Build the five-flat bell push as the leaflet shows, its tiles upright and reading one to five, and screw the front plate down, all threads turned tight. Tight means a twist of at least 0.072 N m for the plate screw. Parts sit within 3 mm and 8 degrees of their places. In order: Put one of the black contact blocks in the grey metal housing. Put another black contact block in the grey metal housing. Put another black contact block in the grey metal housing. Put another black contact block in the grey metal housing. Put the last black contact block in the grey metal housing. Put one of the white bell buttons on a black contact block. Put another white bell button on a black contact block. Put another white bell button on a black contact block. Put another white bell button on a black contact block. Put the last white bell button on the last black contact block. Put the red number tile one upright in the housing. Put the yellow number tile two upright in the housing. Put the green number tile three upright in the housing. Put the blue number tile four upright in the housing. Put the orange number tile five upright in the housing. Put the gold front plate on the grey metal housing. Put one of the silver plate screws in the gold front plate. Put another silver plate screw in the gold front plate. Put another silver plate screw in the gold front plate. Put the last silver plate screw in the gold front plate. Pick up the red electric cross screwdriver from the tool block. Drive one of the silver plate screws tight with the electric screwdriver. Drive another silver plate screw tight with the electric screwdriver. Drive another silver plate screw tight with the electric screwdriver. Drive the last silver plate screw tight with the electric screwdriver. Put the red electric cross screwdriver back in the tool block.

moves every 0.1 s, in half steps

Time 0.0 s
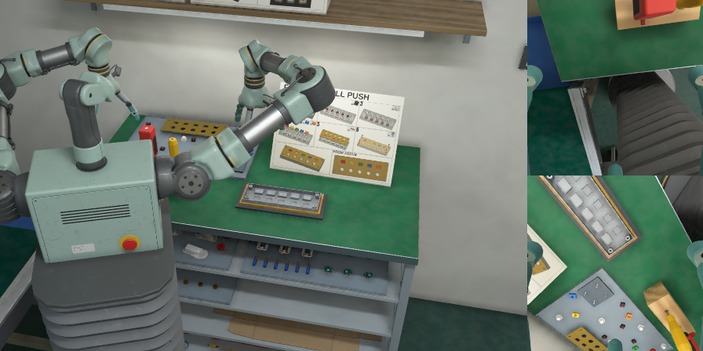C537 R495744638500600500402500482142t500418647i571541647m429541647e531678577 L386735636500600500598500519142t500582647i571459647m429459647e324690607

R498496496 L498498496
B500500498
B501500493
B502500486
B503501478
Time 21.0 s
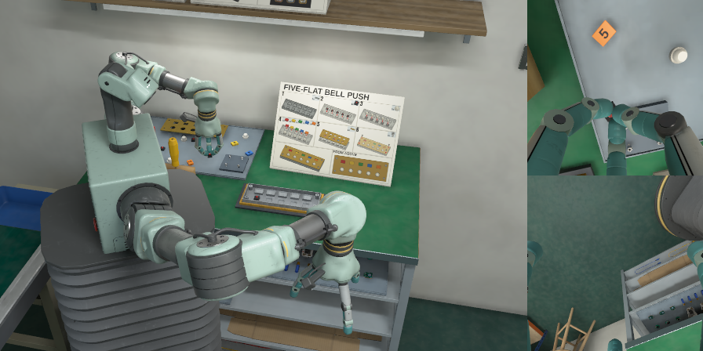C537 R537744470500600500471500596142t500418647i571541647m429541647e481678427 L457794679499599511488489599004t500506645i511495647m489496647e391722691

L601496405498516499500
L601496405500516500500
L601496405500516500500
L601498405500516500500
L601496405500516500500
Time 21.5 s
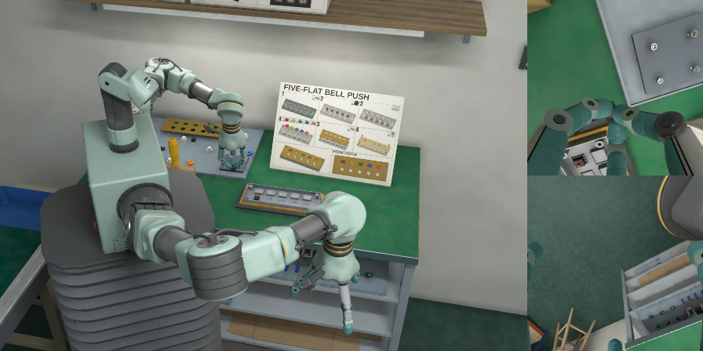C537 R537744470500600500471500596142t500418647i571541647m429541647e481678427 L478794659500599511500489599004t500506645i511495647m489496647e420727691

L598498405498516499500
L600498407498518499500
L597500407500516500500
L592506415501516498500
L577516425501516498500
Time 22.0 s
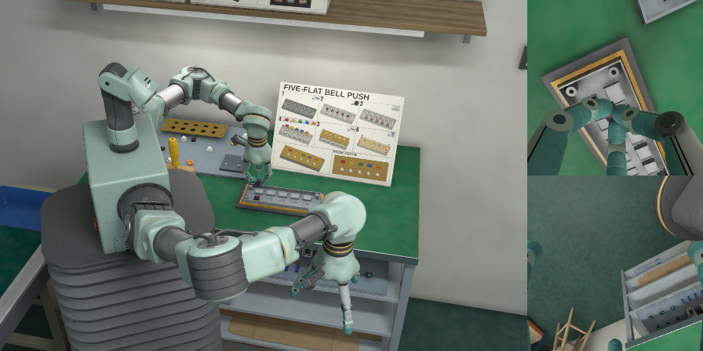C537 R537744470500600500471500596142t500418647i571541647m429541647e481678427 L499794641501599511511489599004t500506645i511495647m489496647e447731682

L553530449501516498500
L529536469498516499500
L511528488498512499500
L502516497
hold
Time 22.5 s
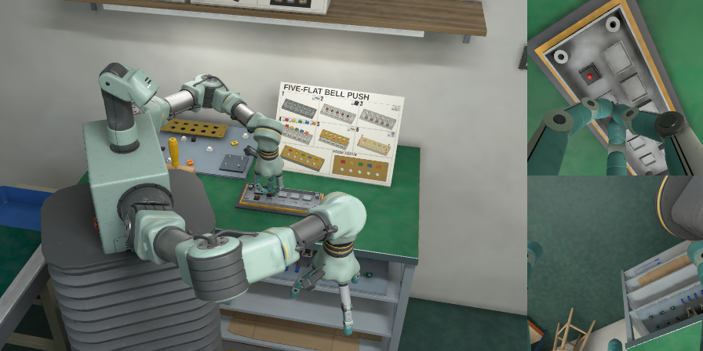C537 R537744470500600500471500596142t500418647i571541647m429541647e481678427 L506800634502599510521489597004t500506645i511495647m489496647e455734677

hold
hold
hold
L496502502
L496506502500502500500
L494512501
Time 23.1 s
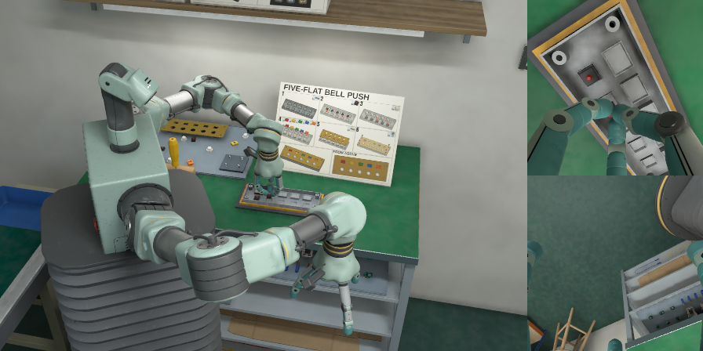C537 R537745470500600500471500596142t500418647i571541647m429541647e481678427 L506801634502599510521489597004t500506645i511495647m489496647e455735677

L497514500
L497514500
L497512500
L497508500
L497506500
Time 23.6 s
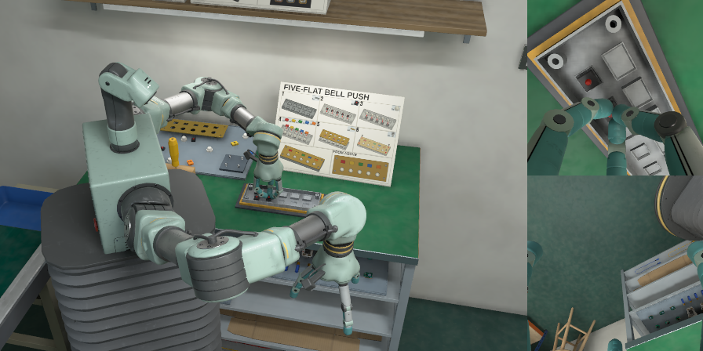C537 R537745470500600500471500596142t500418647i571541647m429541647e481678427 L506804634502599510522489597004t500506645i511495647m489496647e455737677

L497504500
hold
L499502502
L499500502
hold
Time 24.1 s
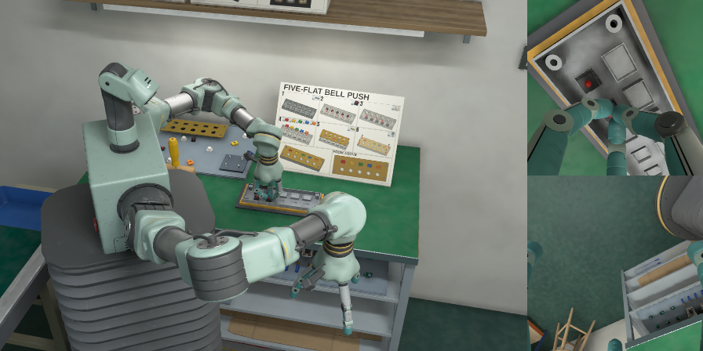C537 R537744470500600500471500596142t500418647i571541647m429541647e481678427 L506805634502599510522489597004t500506645i511495647m489496647e455737677

hold
hold
hold
L496498502
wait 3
Lt500501500i494501497m506501497
Lt500504501i497500498m503499498
Lt500508501i501498499m499497499
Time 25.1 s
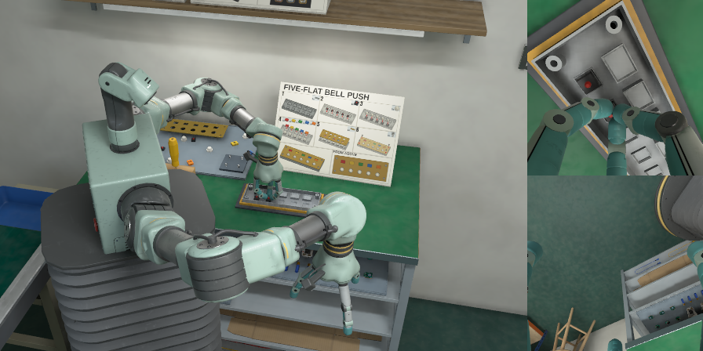C537 R537745470500600500471500596142t500418647i571541647m429541647e481678427 L506805634502599510522489597005t500507645i511495647m488496647e455737677

Lt500508501i502497499m498497499
Lt500506501i502497500m498497500
hold
L497496500
L497492500
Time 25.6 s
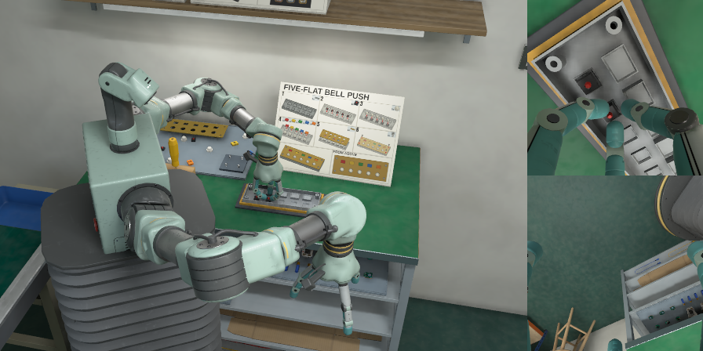C537 R537744470500600500471500596142t500418647i571541647m429541647e481678427 L506805634502599510522489597015t500515647i513492647m487492646e455737677

L497486500
L497478500
L492464504t500504500i503498500m497498500
L482446512
L459442530
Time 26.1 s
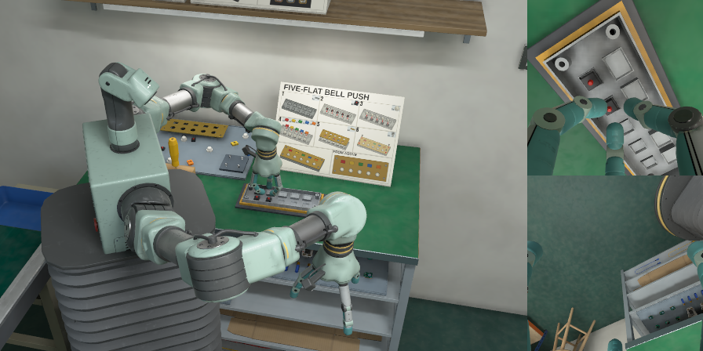C537 R537745470500600500471500596142t500418647i571541647m429541647e481678427 L504798635503599510522489597021t500519647i516491647m484491646e454734678

L429454555
L401472577
L386486589
L378494593
L378498593
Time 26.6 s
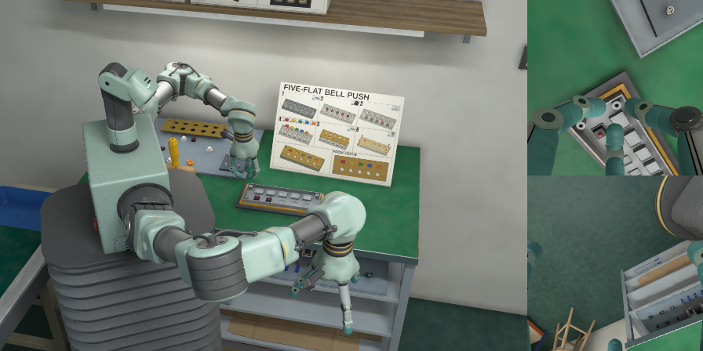C537 R537744470500600500471500596142t500418647i571541647m429541647e481678427 L485794651503599510522489597022t500519647i516490647m484490646e432729688

L379498591
L379498591
L381498592
L379498591
L381498592
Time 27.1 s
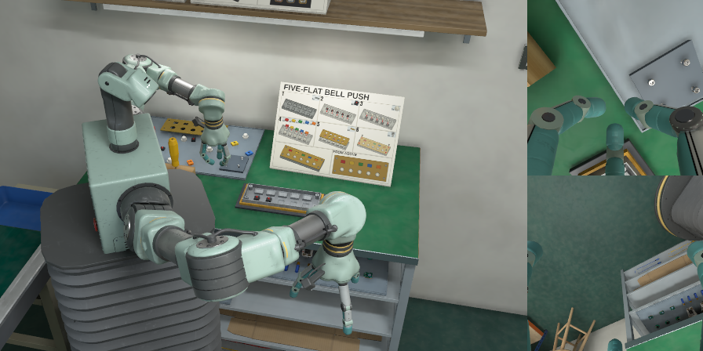C537 R537744470500600500471500596142t500418647i571541647m429541647e481678427 L461794670503599510522490597022t500519647i516490647m484490646e399724692

L379498591
L379498591e361466465
L379498591
L381498592
L379498591
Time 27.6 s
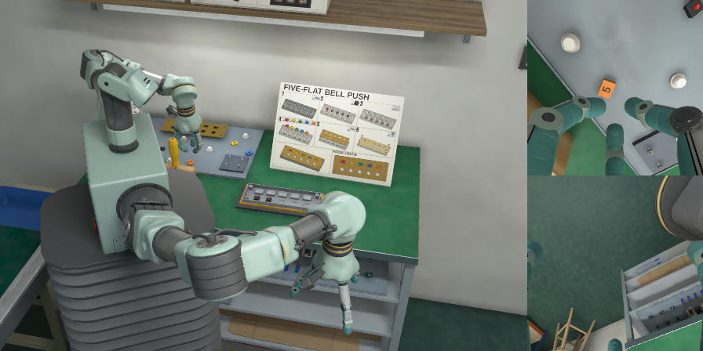C537 R537744470500600500471500596142t500418647i571541647m429541647e481678427 L437794688503599510522490597022t500519647i516490647m484490646e370716684

L379498591e403474446
L379498591e415478447
L387506587e432486454
L399524578
L422538558
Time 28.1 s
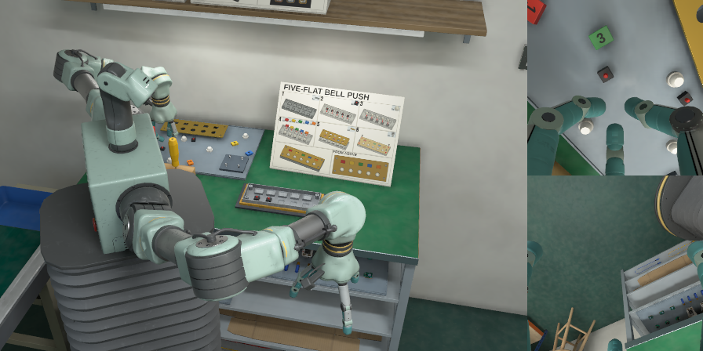C537 R537744470500600500471500596142t500418647i571541647m429541647e481678427 L414796706503599510522490597022t500519647i516490647m484490646e353712675

L453548535
L477542515
L492526504
hold
hold
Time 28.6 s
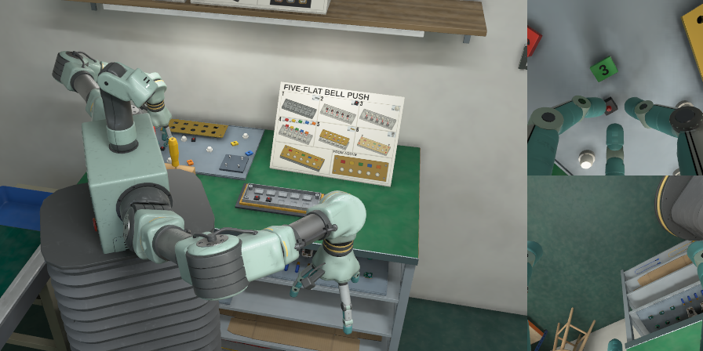C537 R537744470500600500471500596142t500418647i571541647m429541647e481678427 L410803709502599510522490597022t500519647i516490647m484490646e352713674

hold
L498498499
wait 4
L500504500500502500500
L500510500500504500500
L500514500
L500514500t500495500i496502500m503502500
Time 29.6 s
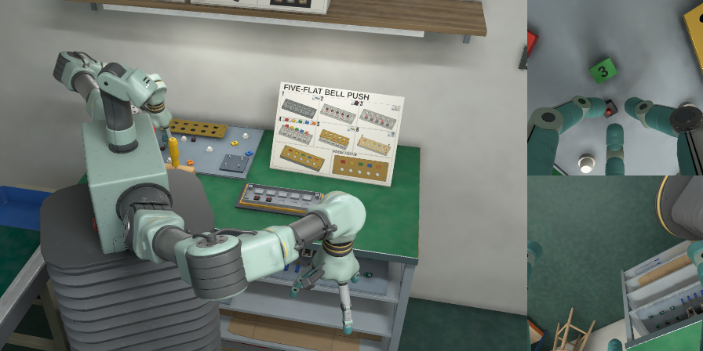C537 R537744470500600500471500596142t500418647i571541647m429541647e481678427 L410804710502599510523490597022t500519647i516490647m484490646e353713675

L501510498i496503500m504502500
L500506497t500495500i496503500m504502500
Lt500495500i495503500m504503500
Lt500495500i495503500m504503500
Lt500495500i495503500m504503500
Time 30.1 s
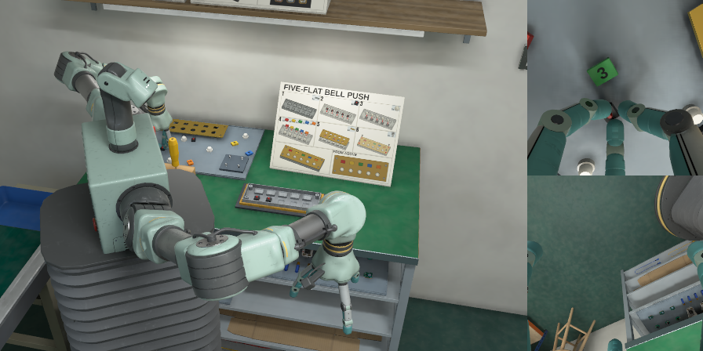C537 R537744470500600500471500596142t500418647i571541647m429541647e481678427 L410806709502599510523490597009t500511647i511494647m488493647e354714675

Lt500495500i499500500m500500499
Lt500495500i499500499m500499499
Lt500498499i494503497m506502498
Lt500499498i493504496m507503497
hold
